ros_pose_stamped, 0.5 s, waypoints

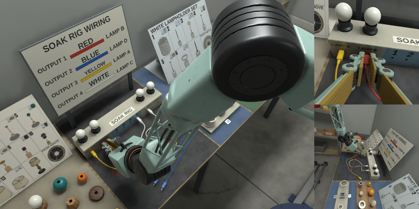R 881 470 53, 78 -1 -62, 0 -100 0, 12. Base. Camera 375 678 944, 46 -44 -78, -69 -72 0
pose: {position: {x: 0.8806, y: 0.4695, z: 0.0531}, orientation: {x: 0.900, y: -0.002, z: 0.435, w: 0.002}}
gripper: {position: 0.0115}
base: {forward: 0.0000, left: 0.0000, turn_left: 0.000}

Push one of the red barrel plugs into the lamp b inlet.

pose: {position: {x: 0.8934, y: 0.4683, z: 0.0531}, orientation: {x: 0.899, y: -0.001, z: 0.438, w: 0.000}}
gripper: {position: 0.0000}
base: {forward: 0.0000, left: -0.0004, turn_left: -0.001}
